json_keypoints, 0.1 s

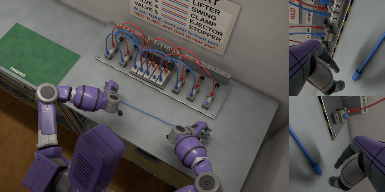R 597 -280 56, 5 -66 -75, 100 7 0, 11, tips 15 28 124, 15 65 126, 6 44 74, -10 40 66. L 558 290 59, -4 66 -75, -100 -7 -1, 10, tips 15 -29 124, 15 -65 125, 6 -43 74, -10 -41 66. Base. Camera 64 -297 1482, 36 25 -90, 52 -86 -3
{"right": {"points": [590.6, -200.4, 145.8, 581.2, -281.0, 56.0, 612.1, -278.8, 56.2], "thumb": [14.9, 28.4, 124.2], "index": [15.0, 65.4, 125.5], "middle": [6.2, 43.6, 74.3], "ring": [-10.2, 40.5, 65.8]}, "left": {"points": [562.8, 210.5, 148.2, 542.6, 289.1, 58.6, 572.9, 291.3, 58.8], "thumb": [14.5, -28.8, 124.0], "index": [15.2, -65.0, 125.3], "middle": [6.2, -43.4, 73.8], "ring": [-9.9, -40.5, 66.1]}, "base": [0.0, 0.0, 0.000]}

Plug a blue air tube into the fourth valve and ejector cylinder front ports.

{"right": {"points": [590.6, -200.4, 134.8, 581.3, -281.0, 45.0, 612.0, -278.8, 45.2], "thumb": [15.0, 28.3, 124.2], "index": [14.8, 65.1, 125.5], "middle": [6.1, 43.7, 74.6], "ring": [-10.2, 40.5, 65.9]}, "left": {"points": [562.1, 210.5, 135.1, 541.6, 289.3, 45.6, 571.9, 291.5, 45.8], "thumb": [13.9, -28.1, 124.2], "index": [15.0, -64.6, 125.2], "middle": [6.2, -43.5, 73.2], "ring": [-10.0, -41.0, 65.6]}}
